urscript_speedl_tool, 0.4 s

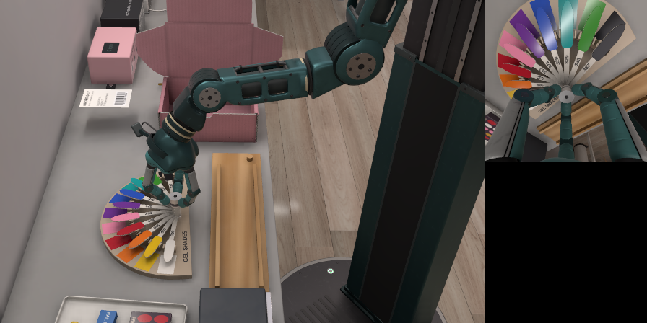R -112 826 887, 0 100 0, 93 0 37, 21, tips 0 -18 152, 17 10 152, -17 10 152. Base. Camera 897, 2 64 77, 100 -3 0

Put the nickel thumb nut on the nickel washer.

speedl(in_tool([0.001, 0.000, -0.002, -0.01, 0.01, -0.12]), a=5)
rq_move(210)
set_thumb([0.000, -0.018, 0.005])
set_index([0.020, 0.014, 0.008])
set_middle([-0.019, 0.013, 0.005])
set_base([0.000, 0.000, 0.000])
